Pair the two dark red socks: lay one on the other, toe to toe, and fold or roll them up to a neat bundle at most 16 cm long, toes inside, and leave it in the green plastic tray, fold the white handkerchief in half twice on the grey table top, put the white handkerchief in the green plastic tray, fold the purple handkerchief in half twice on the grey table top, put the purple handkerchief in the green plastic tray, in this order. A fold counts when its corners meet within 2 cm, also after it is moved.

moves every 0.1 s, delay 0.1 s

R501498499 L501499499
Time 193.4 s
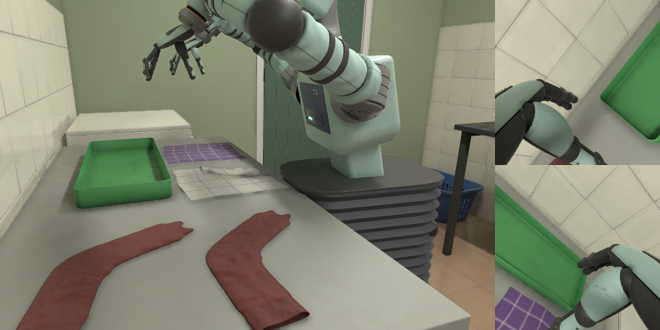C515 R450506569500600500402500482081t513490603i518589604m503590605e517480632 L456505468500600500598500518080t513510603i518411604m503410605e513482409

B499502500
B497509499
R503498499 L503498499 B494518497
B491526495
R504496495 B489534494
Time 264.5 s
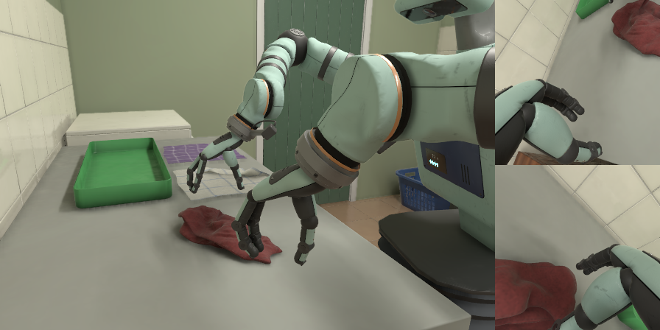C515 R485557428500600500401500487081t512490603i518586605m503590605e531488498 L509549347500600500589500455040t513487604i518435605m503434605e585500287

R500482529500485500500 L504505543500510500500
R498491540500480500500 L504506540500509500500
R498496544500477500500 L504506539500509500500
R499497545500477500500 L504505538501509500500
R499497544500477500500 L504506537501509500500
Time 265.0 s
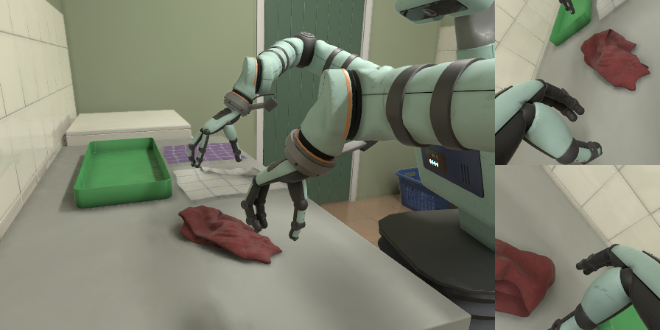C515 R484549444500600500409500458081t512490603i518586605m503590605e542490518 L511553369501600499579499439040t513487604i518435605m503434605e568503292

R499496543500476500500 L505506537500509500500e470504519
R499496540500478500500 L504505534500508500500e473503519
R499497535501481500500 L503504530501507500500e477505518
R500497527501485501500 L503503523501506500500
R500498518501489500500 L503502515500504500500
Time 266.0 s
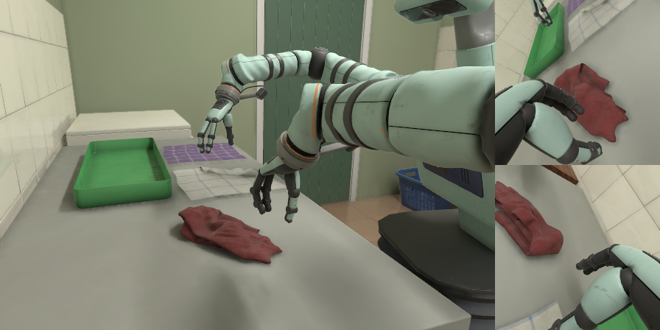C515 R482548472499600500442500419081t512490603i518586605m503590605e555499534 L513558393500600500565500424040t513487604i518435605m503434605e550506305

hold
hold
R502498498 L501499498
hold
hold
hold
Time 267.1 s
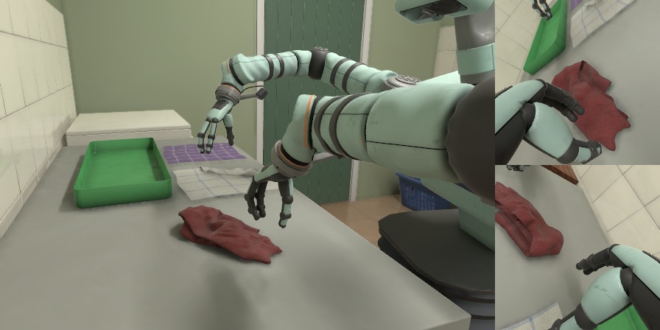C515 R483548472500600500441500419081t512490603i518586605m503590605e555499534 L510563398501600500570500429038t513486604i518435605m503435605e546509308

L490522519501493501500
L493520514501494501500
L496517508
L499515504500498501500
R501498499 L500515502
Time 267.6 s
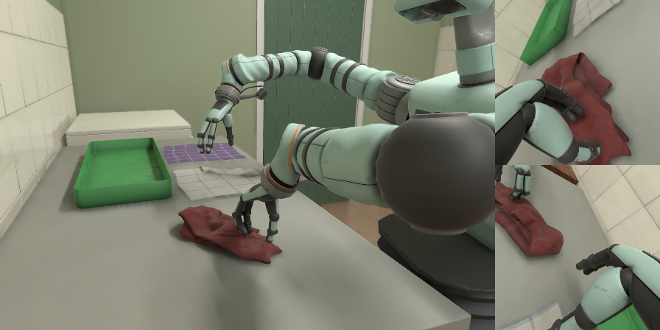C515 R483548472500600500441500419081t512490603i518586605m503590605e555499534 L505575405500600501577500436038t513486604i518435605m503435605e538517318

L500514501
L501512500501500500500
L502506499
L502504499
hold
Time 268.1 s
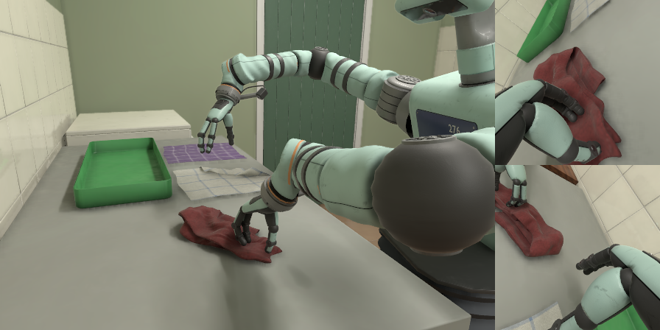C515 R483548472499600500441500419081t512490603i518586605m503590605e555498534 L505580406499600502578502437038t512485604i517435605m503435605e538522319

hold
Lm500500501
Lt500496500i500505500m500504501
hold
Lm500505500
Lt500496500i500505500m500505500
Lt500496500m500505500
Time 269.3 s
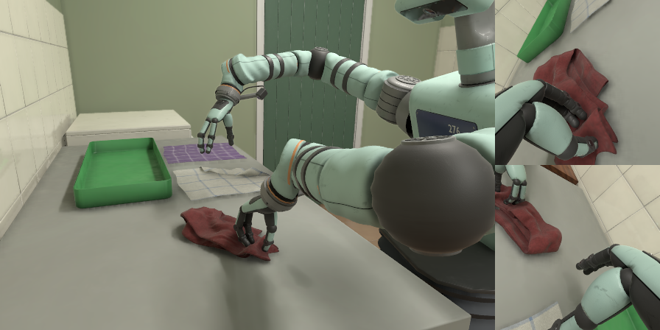C515 R483548472499600500441500419081t512490603i518586605m503590605e555499534 L505580406499600502578502437022t512479604i518444605m503445605e538522319

Li500504500m500504500
Lt500495500i500504500m500504500
Lt500495500m500504501
Lt500495500i500504501m500504501
Lt500495500m500504501
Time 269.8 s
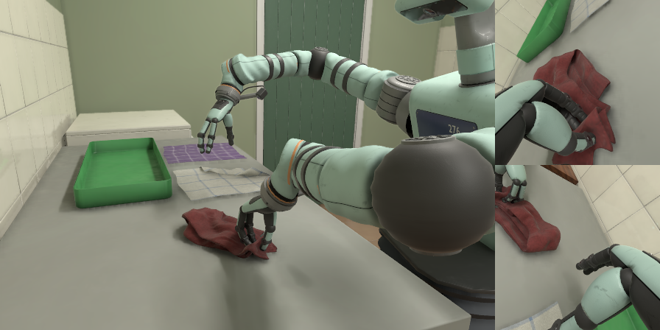C515 R483548472499600500441500419081t512490603i518586605m503590605e555499534 L505580406499600502578502437011t512474605i518449605m503450605e538522319

Lt500494500i500505500m500505500
Lt500494500i500507500m500506500
Lt500493500i500507500m500506500
Lt501493498i500505498m500502499
Lt502479493i499513495m501507497
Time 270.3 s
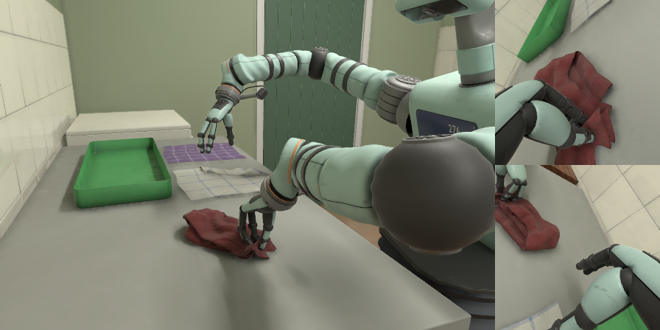C515 R483548472499600500441499419081t512490603i518586605m503590605e555499534 L505580406499600502578502437003t512471606i518455606m503455606e538522319

Lt504468485i498520490m501511494
Lt504464482i497523489m501513494
L501502499
L501494499
L500485500
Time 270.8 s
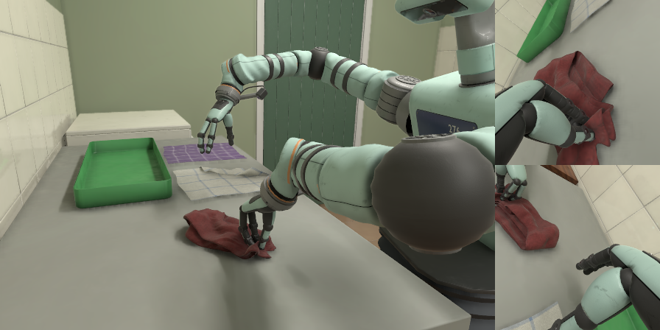C515 R483548472500600500441500419081t512490603i518586605m503590605e555499534 L505579406499600501578501437001t513470606i518456606m505457606e538522319

L498476503
L496471506
L494468508
L493469509
L495475507
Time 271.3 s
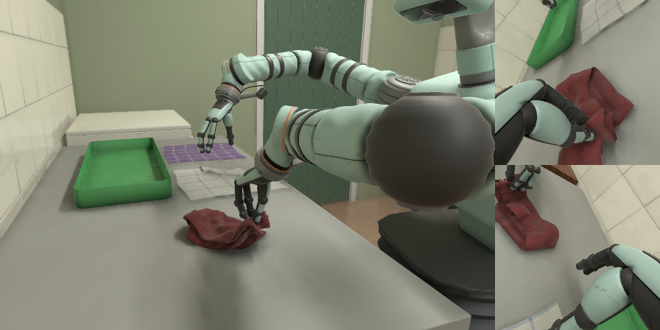C515 R483548472499600500441499419081t512490603i518586605m503590605e555499534 L502566409499600501578501437001t513470606i518456606m506457606e537514321

L497483504
L499492502
L500497500
hold
hold
L499491501501500501500
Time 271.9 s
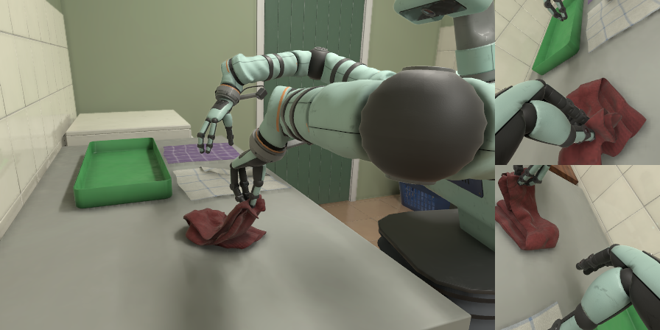C515 R482548472500600500441500419081t512490603i518586605m503590605e555499534 L501560411499600501577501437001t513470606i518456606m506457606e536509323

L496481503501501502500
L493470506502502503500
L490461509503502503500
L487453511503503504500
L487449511504503505500
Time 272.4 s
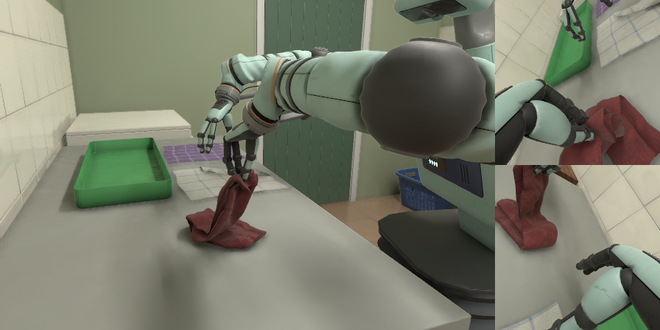C515 R482548472500600500441500419081t512490603i518586605m503590605e555499534 L496546415495600505576507435001t514470606i518456606m506457606e536504325

L490446508505503505500i497523488
L494444503505504505500e505482502
L500444497505504506500e508481497
L505444493506504506500
L507445490506504506500
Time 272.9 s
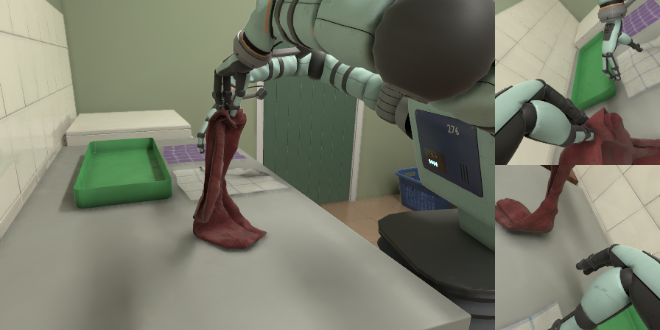C515 R482548472500600500441500419081t512490603i518586605m503590605e555498534 L492516417486598514570520431001t514469606i518455606m506457606e539493327

L508446488506504506500
L509452482506505505500
L510459475505507504500
L510470468503507503500
L510482464502507501500
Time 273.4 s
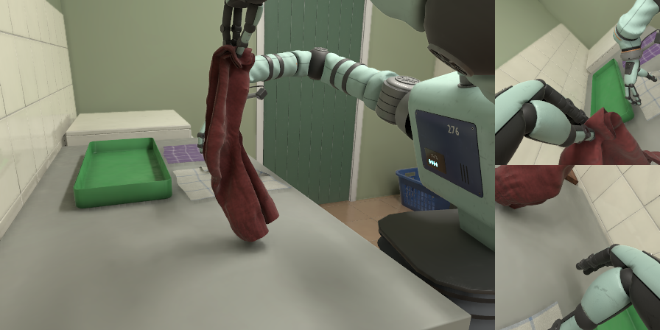C515 R482548472500600500442499419081t512490603i518586605m503590605e555499534 L496490408479594526560533427000t514469606i518455606m506457606e546488320

L510490462501508500500
L510495461500509500500
L510497460500508500500
L510497460500508500500
L510498461500508500500
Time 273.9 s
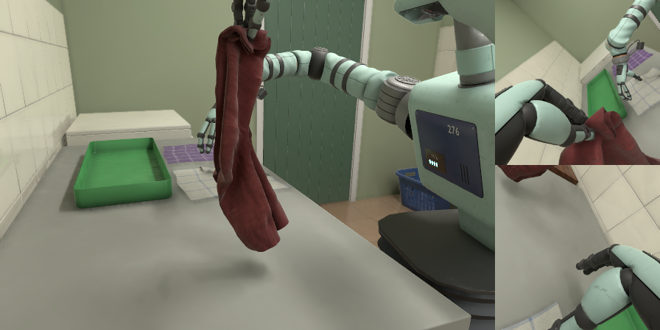C515 R482548472500600500441500419081t512490603i518586605m503590605e555499534 L501486387482594530548535419000t514469606i518455606m506457606e554493307

L510498461499508499500
L510498461499508499500e516505486
L509502464499508499500
L506515480498507499500
L502528498496505498500
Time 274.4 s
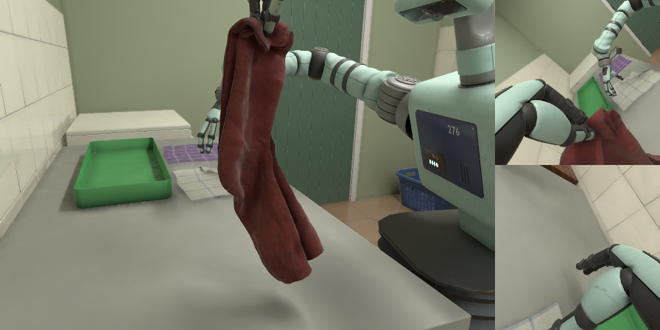C515 R483548472500600500441500419081t512490603i518586605m503590605e555499534 L506487367487594532535534413000t514469606i518455606m506457606e563497297

L499535511495503497500
L498535518495502498500
L498533521495501499500
L498531524495500499500
L497530528496499498500
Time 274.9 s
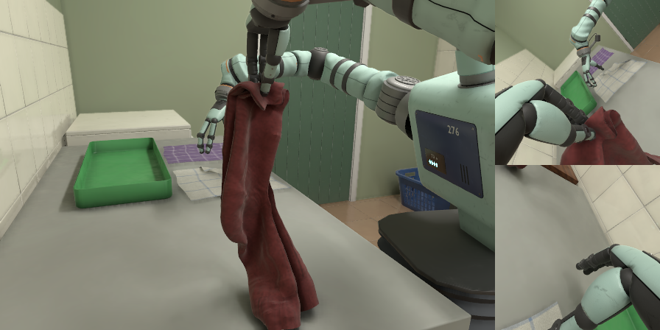C515 R482548472500600500441500419081t512490603i518586605m503590605e555499534 L505506375492597524532525409000t514469606i518455606m506457606e561503297

L496529531497498498500
L496527533497497499500
L496525535497497499500
L496525536497497499500t503465481
L496525535497497499500e479503522
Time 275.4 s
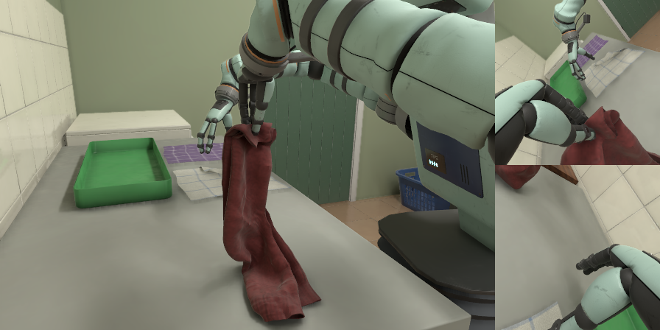C515 R482548472500600500441500419081t512490603i518586605m503590605e555499534 L502522392494598517537518409000t514469606i518455606m506457606e551507304

L496525535497497499500
L496525535497497499500
L495525535497497499500
L495525534497497499500
L496525534497497499500
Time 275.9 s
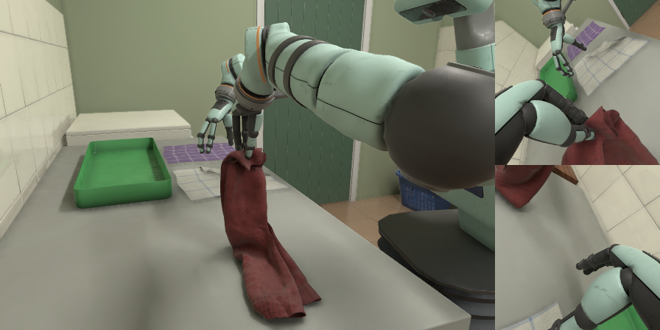C515 R482548472500600500441500419081t512490603i518586605m503590605e555499534 L499537412496599510542511410000t514469606i518455606m506457606e539509318

L496525534497497499500
L496525534497497499500
L496523532497497500500
L496518525498497500500
L497512516499498500500
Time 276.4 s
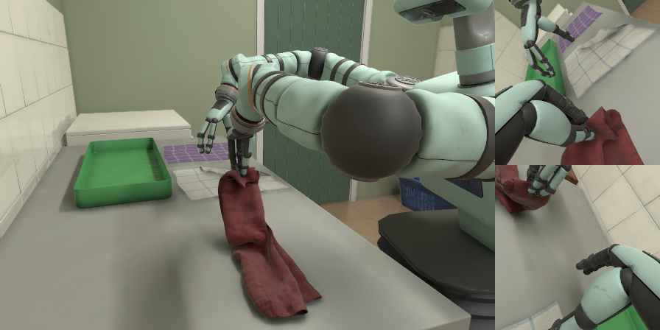C515 R482548472500600500441500419081t512490603i518586605m503590605e555499534 L497552430498600504547504412000t514469606i518456606m506457606e531513336

L499505507
hold
hold
L501498499
hold
L502499497
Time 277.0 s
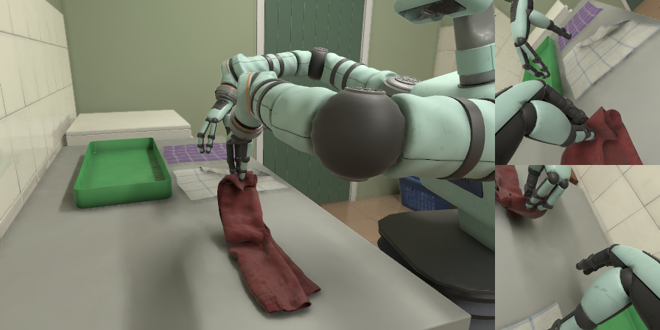C515 R482548472500600500442500419081t512490603i518586605m503590605e555499534 L496554433498600503548504412000t514469606i518456606m506457606e529514341

L504500489500501500500
L507502478499502499500
L510504467499504499500
L512506460499505499500
L514507455499505499500
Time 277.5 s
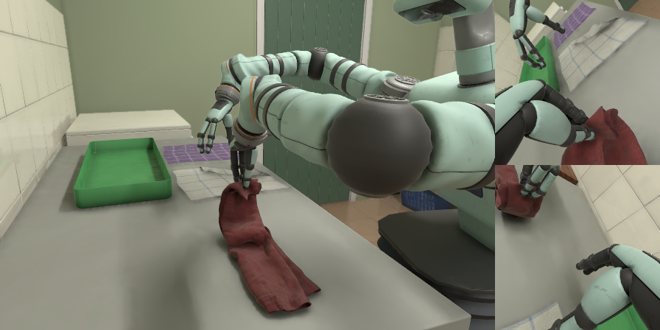C515 R482548472500600500442499419081t512490603i518586605m503590605e555499534 L499556423499600503544503410000t514469606i518456606m506457606e532515332

L514507454499505500500
L513510455500505500500
L512513460500505499500
L510516468499504499500
L508519476499503499500
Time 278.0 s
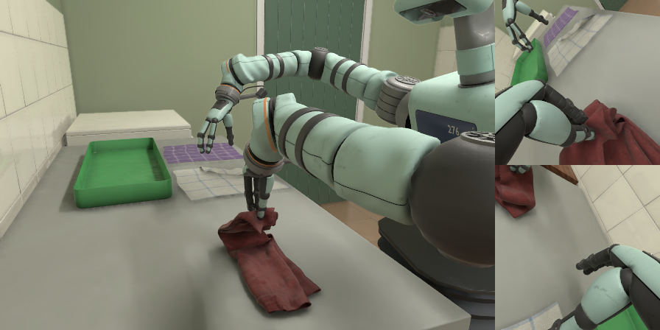C515 R483548472500600500441500419081t512490603i518586605m503590605e555499534 L505562400499600502536503407000t514469606i518456606m506458605e543520311

L506523481500502500500
L505523485500502500500
L504520488
L503514491t502467483i498521489m499510494
Lt501480491i499508496m498502497
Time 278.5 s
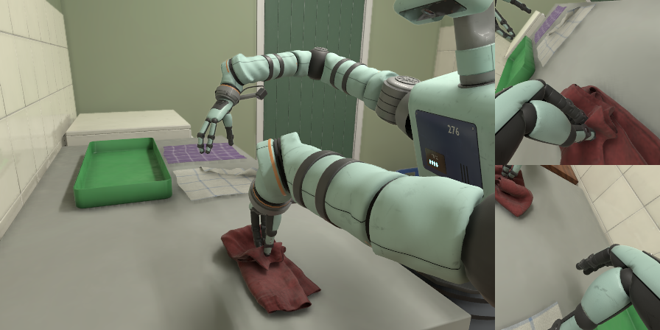C515 R482548472500600500441500419081t512490603i518586605m503590605e555499534 L508574391500600502533502406000t514469606i518456606m505458605e549527304

L502499499t499501498i500493499m499489500
Lt499511499i500486500m501486501
Lt499514499i500485499m501486500
L501498500500501500500m501490500
Lt500505500i500496500m501495500
